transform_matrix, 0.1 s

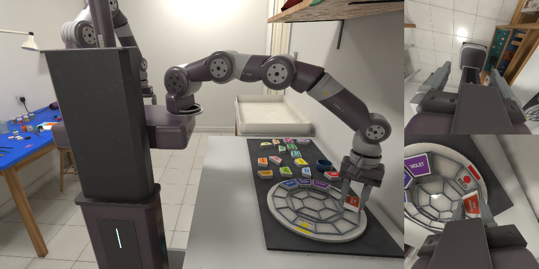R -133 -706 898, 0 1 -100, -49 -87 -1, 36. L 345 71 1022, 0 0 -100, 0 -100 0, 94. Base. Camera -718 -346 1342, 92 12 -38, 11 -99 -4
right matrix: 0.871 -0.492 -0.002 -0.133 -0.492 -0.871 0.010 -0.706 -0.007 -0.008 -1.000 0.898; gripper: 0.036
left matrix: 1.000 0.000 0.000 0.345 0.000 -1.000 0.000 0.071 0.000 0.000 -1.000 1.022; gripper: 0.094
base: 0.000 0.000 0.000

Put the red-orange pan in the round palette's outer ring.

right matrix: 0.871 -0.492 -0.002 -0.134 -0.492 -0.871 0.010 -0.706 -0.006 -0.008 -1.000 0.898; gripper: 0.026
left matrix: 1.000 0.000 0.000 0.344 0.000 -1.000 0.000 0.071 0.000 0.000 -1.000 1.023
base: 0.001 0.000 0.000
